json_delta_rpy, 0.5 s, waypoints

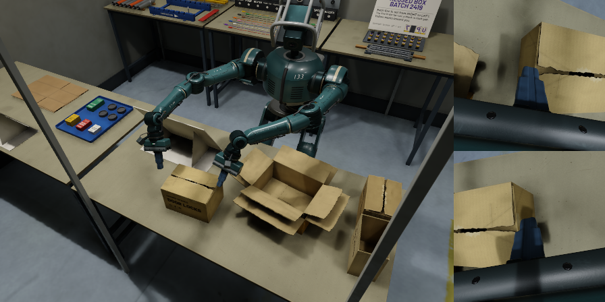R 706 -332 186, 40 27 -88, 20 -96 -21, 0. L 668 -51 182, 45 -19 -87, -1 -98 21, 0. Base. Camera 1371 424 1170, -62 -38 -69, -49 87 -4

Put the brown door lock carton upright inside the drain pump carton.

{"right": {"position": {"x": -2.0, "y": 7.6, "z": -33.1}, "rotation": {"roll": 0.2, "pitch": -0.3, "yaw": 0.0}}, "left": {"position": {"x": 4.9, "y": 6.7, "z": -31.6}, "rotation": {"roll": -0.1, "pitch": 0.0, "yaw": -0.1}}, "base": {"forward": -0.1, "left": 0.4, "turn_left": 0.0}}
